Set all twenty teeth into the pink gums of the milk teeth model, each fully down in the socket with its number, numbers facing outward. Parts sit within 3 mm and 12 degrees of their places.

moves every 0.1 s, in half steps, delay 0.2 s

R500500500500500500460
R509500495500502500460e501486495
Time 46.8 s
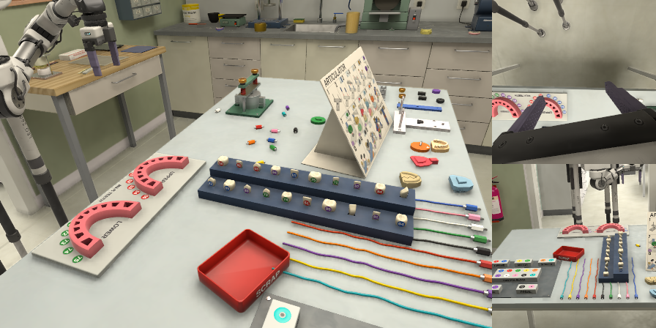C531 R391565508501600499513501599110e322541556

R520500486500504500460e511476491
R539500475500504500500e536474490
R556500462500506500460e563476488
R574500452500506500460e589480485
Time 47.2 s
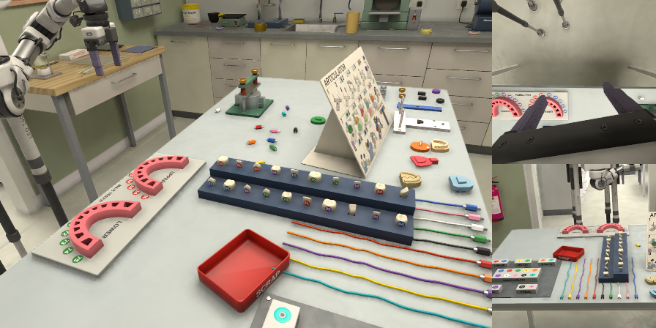C531 R395565505501600499515501599089e325537555

R586500445500506500468e604486480
R591500441500506500500
R592500439502506499500
R593500438501506497500
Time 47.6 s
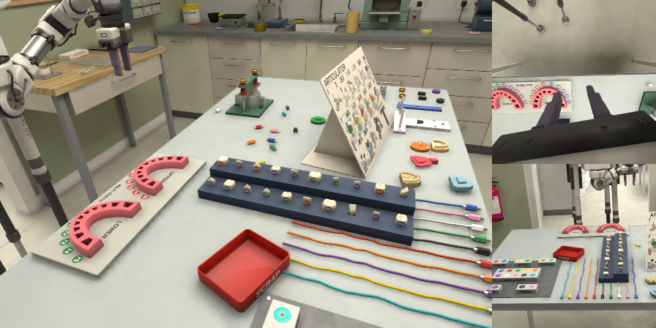C531 R411565495500600499519501598043e346534550

R593500438499506498500e593482449
R593502438499506498500e588484445
R592500439e588490441
R592506439499506498500e586498437
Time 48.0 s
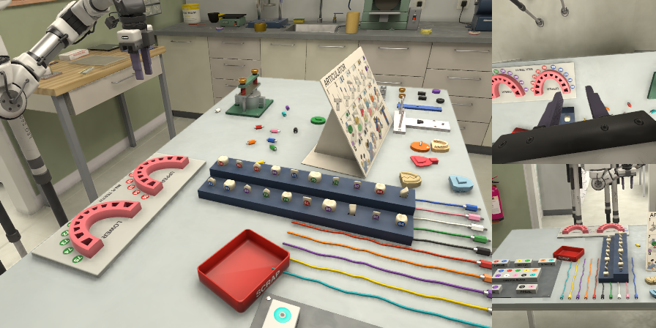C531 R431565482500600499523501597043e365530540

R591516441500506500500
R587532444502506499500
R581550448501506497500
R574568452499506498500e560534455
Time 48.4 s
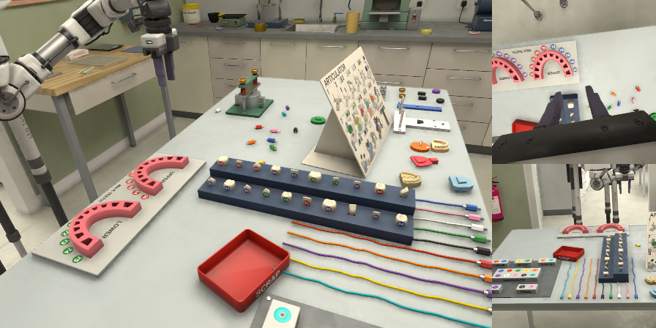C531 R449568469499600500527500596043e383531527

R566580459499506498500e553538459
R561586462500506500500e548544463
R557588464500506500500e547548461
R557588464500506500500e544546457
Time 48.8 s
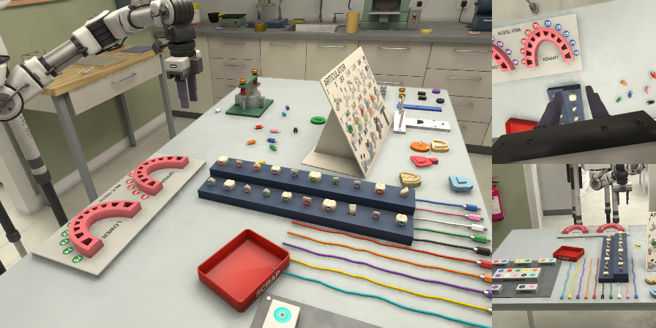C531 R463583460500600500531500595043e395539517

R557588464499506498500
R554582466501506497500
R547572470501506497500
R537556476499506498500
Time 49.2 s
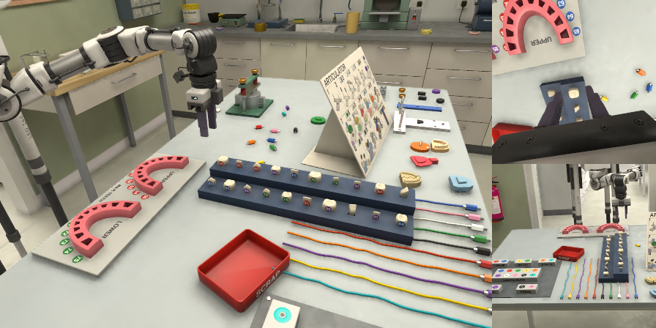C531 R475601453500600500535500594043e404549508

R525540483500506500500
R514522492
R505508497
hold
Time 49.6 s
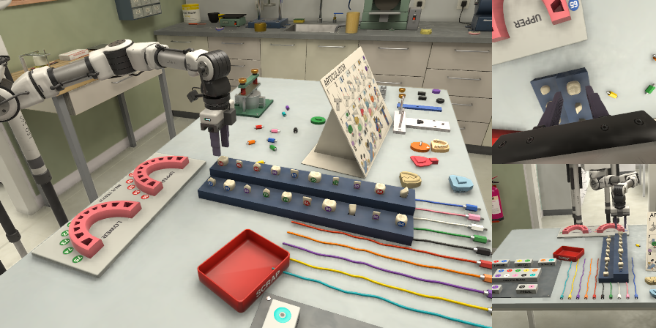C531 R480610449500600500539500592043e408555502

hold
R500502500
R500512500
R498524501e501504502
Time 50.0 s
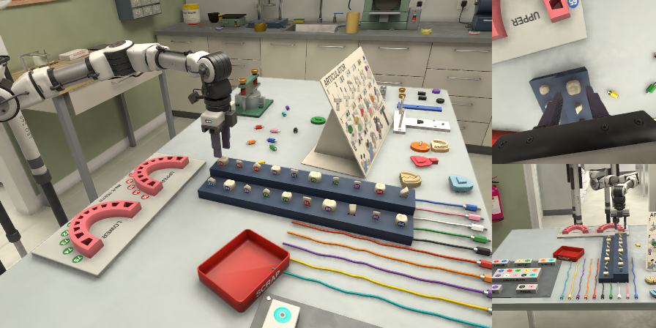C531 R480610449500600500539500592043e408555502

R498532501
R500530500
R500526500
R500518500
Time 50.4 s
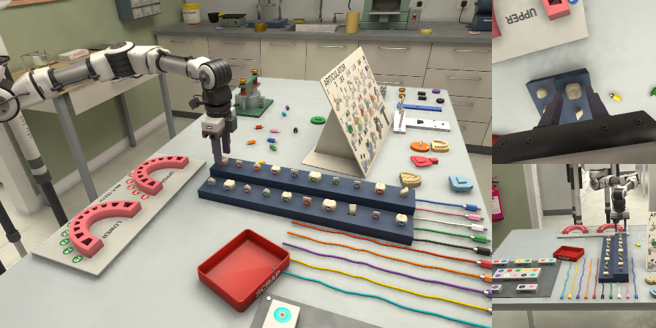C531 R480616449500600500539500592043e408557503

hold
R500502500
R500500500500500500460
R500500500500500500460
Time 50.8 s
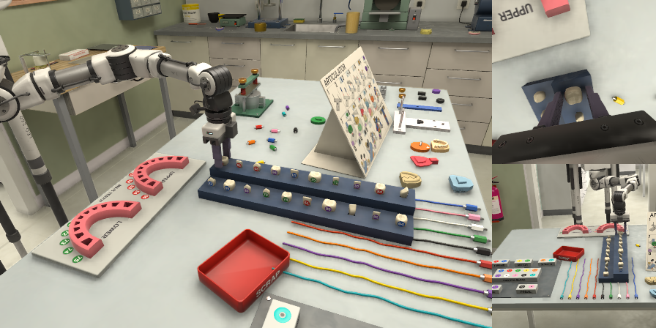C531 R480618449500600500539500592043e408558503

R500500500500500500460
hold
hold
R500500500500500500471
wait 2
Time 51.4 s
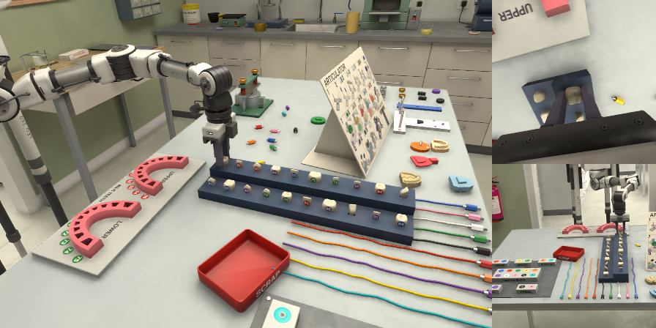C531 R480618449500600500539500592028e408558503

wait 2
R500484500
R497466499
R488442495500502500500
R473430490500504500500e486458511
R442440481500506500500e479456527
R412460469500506500500e474464539
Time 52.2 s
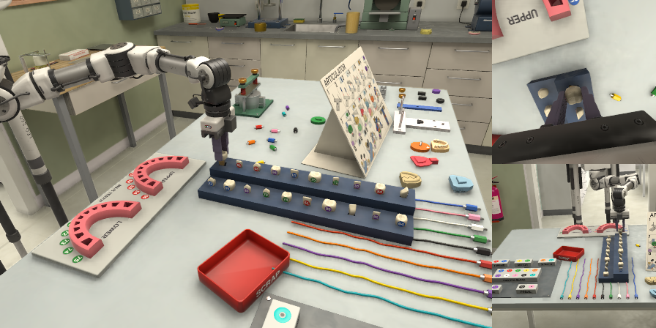C531 R479610448500600500540500592028e407553504

R396482462500506500500e473476541
R392494459498506501500e478482534
R390504460499506503500e479486531
R391510462499506503500e484490524
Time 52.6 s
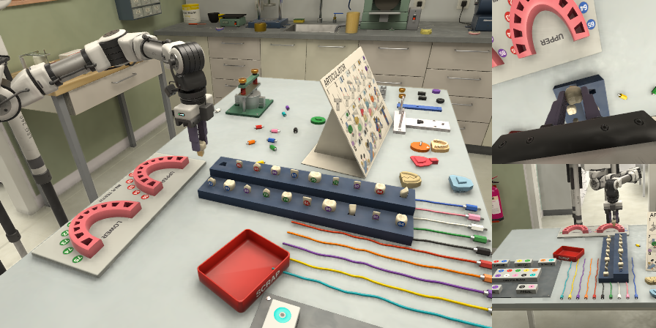C531 R461603442501600500543499590028e401547511

R402520465500506500500e490498515
R420526471500506500500e494502510
R443526478498508501500e499506505
R464522486499506503500
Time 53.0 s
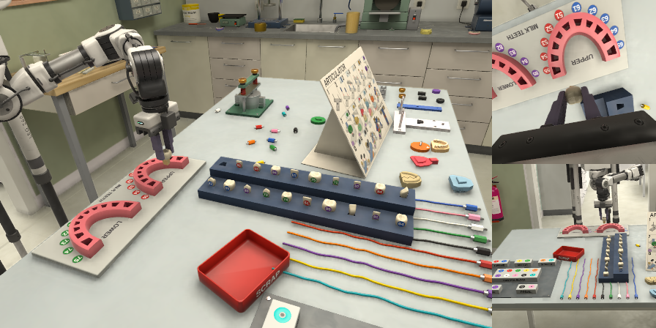C531 R440605434501600500547499588028e399546515

R482514492
hold
hold
hold
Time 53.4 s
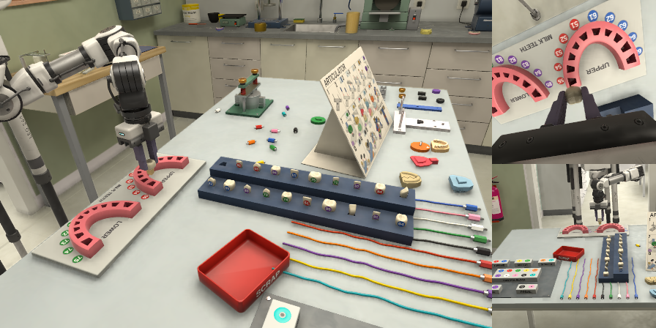C531 R433609432500600500550500587028e399547515

R498514501
R494528501500502500500
R494534501
R498530501
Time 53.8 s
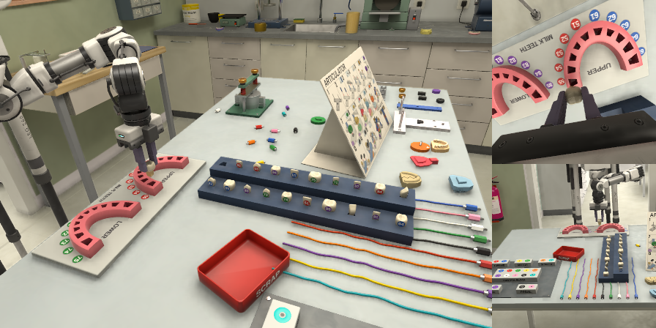C531 R432612432500600500550500586028e399548516

R500526500
R500524500
R500524500e502504499
R500524500
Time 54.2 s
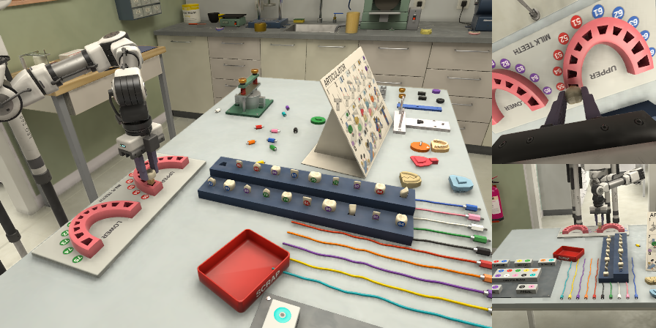C531 R432617432500600500551500586028e400551516

R500524500
R500524500
hold
hold
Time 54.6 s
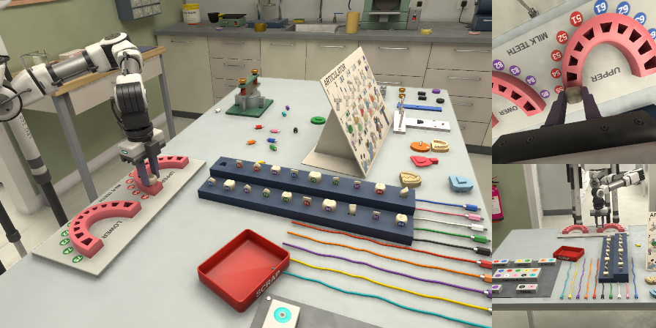C531 R432621432500600500551500586028e400552516

R502506499
R502502499500500500510
R500502500500500500509
hold
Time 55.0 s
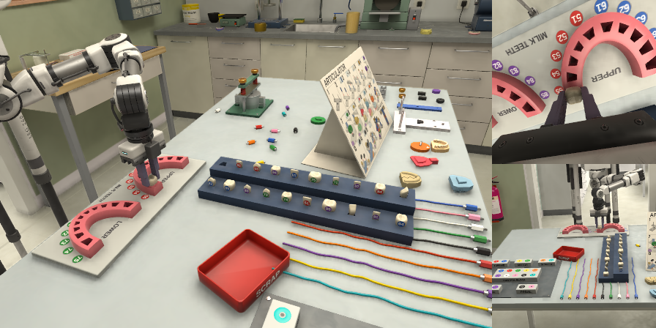C531 R432621432500600500551500586028e401552516

hold
hold
hold
hold
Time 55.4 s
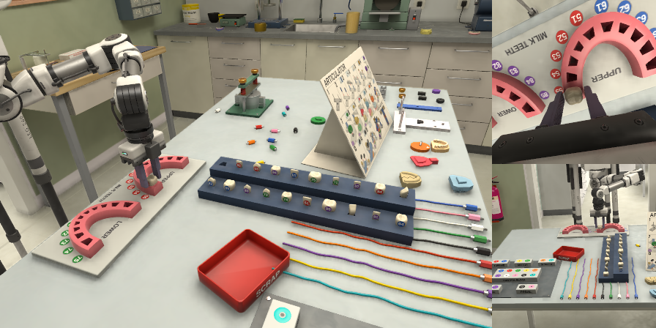C531 R432621432500600500551500586037e401552516

hold
R502486499
R502470499500500500495
R506450499500498500500
R516440500500496500500e494468494
R547444500500496500500
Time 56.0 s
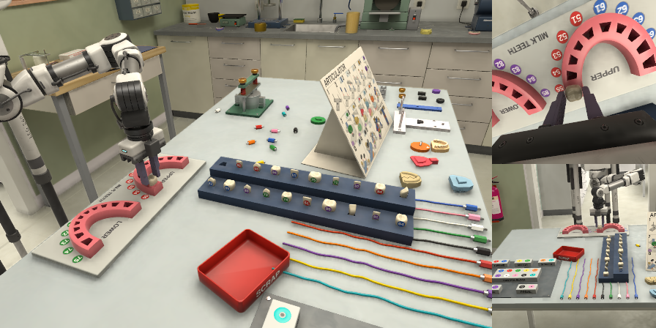C531 R432617432500600500551500586032e400550516

R577460501500494500500
R598484500500494500500
R602500500500494500500e526512457
R600514501500494500500e525516455
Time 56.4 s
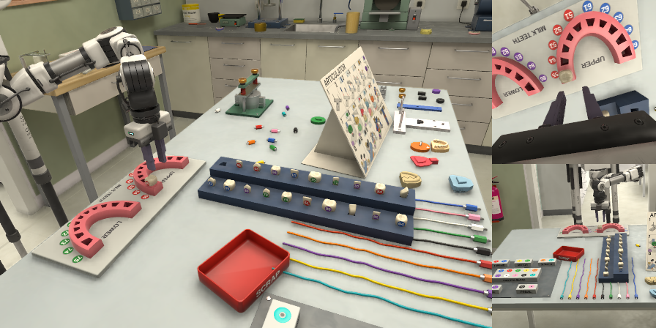C531 R444607432500600500547500588032e402548511

R596524501500492500500e525522452
R582536500500492500500e525530455
R567536500501494497500e520526463
R547530500501494497500e512520474
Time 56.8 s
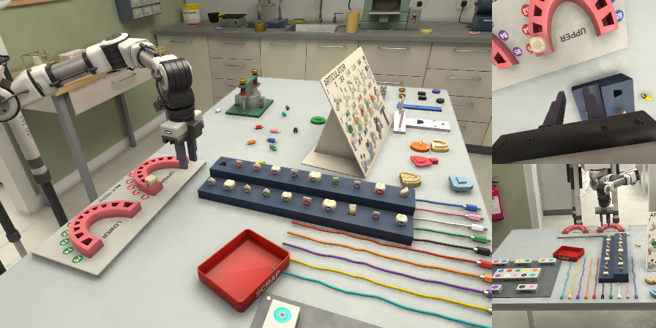C531 R464610432499600500543501590032e408553501

R531522501501494497500
R514514501
hold
R500500500
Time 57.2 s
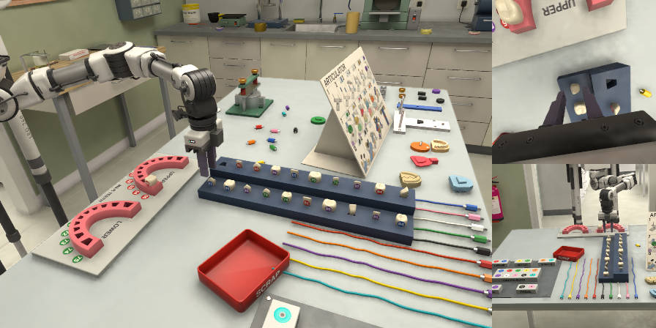C531 R473616432500600500539500592032e410556496

hold
R502502499
R502512499
R502524499
R500532500
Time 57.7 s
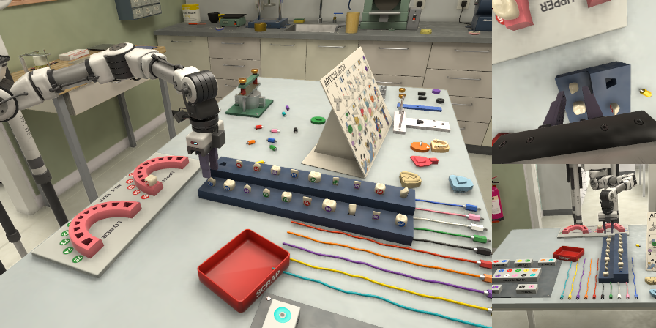C531 R473616432500600500539500592032e410556496

R500532500500498500500
R498526501
R500518500
R500510500
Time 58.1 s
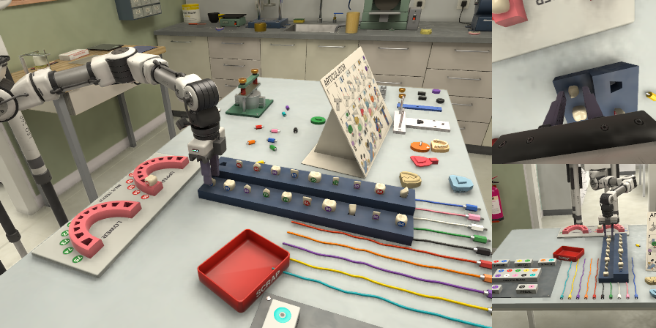C531 R473623432500600500539500592032e410560497

hold
hold
R500498500500500500468
hold
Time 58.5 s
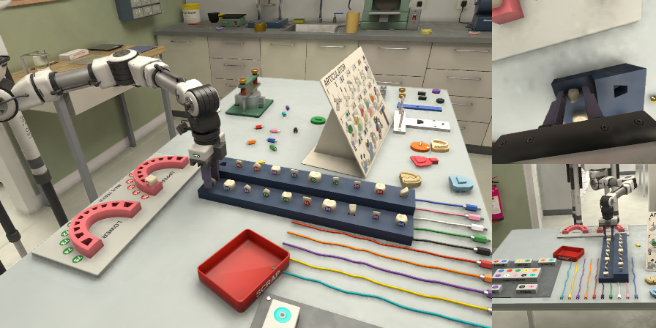C531 R473624432500600500538500592032e410561497

hold
hold
hold
hold
hold
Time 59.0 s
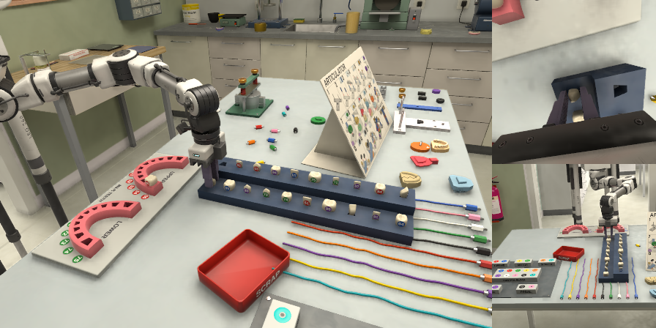C531 R473624432500600500538500592018e410561497

hold
R500496500
R500494500
R500494500
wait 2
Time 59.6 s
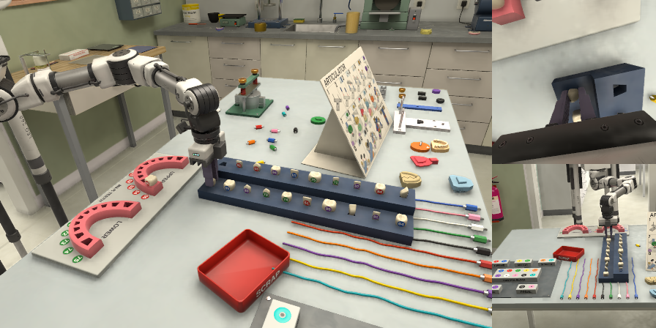C531 R473623432500600500539500592018e410560497

hold
R500486500
R500468500500502500500e496478500
R497444502500510500500e494466501
R489428509500520500500e492462507
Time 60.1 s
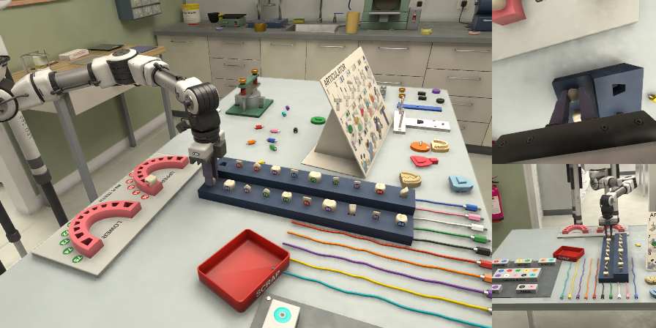C531 R473622432500600500539500592018e410558497

R469424523500528500500e482460532
R447430541499532503500e469462558
R430452555499534503500e459472580
R419476564501534502500e453482589
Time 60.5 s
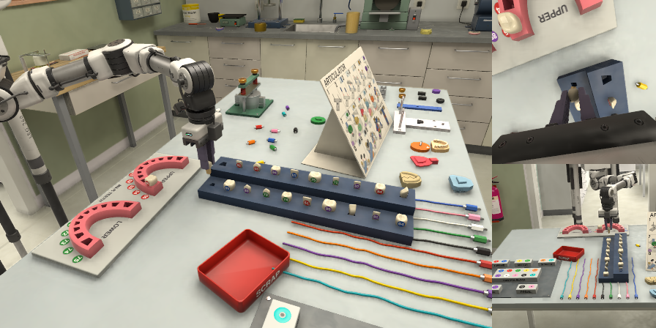C531 R469608435501600500552500585018e406550503

R414494567501534502500e446492593
R411500566501534502500e440498591
R411506566499534503500e439504585
R413514565499534503500e437508579
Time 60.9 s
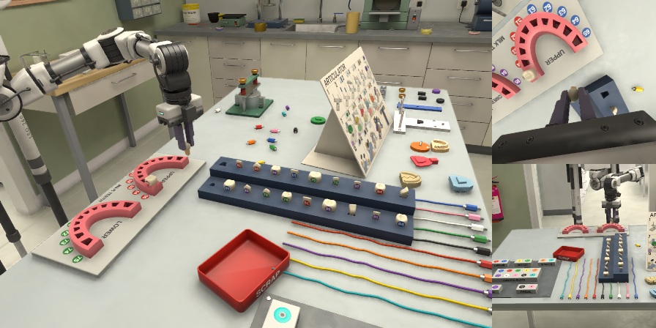C531 R453603448501600500571500570018e395548522

R425522558499532503500e441514570
R438528548501532502500
R457526533500534500500
R473520521500538500500
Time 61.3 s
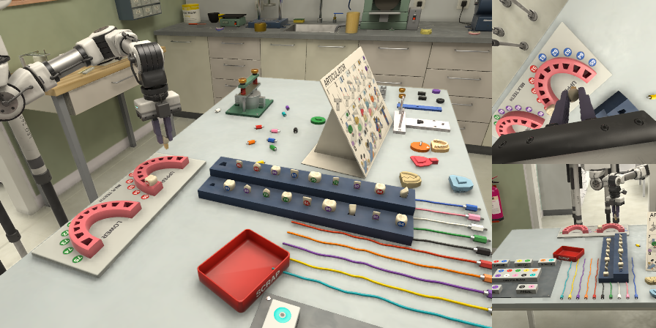C531 R436606461500600500586500552018e384550536

R487512510499558503500e491518512
R496506505501580502500e500518504
R500502500501592502500
R499500498500594500500e504522502
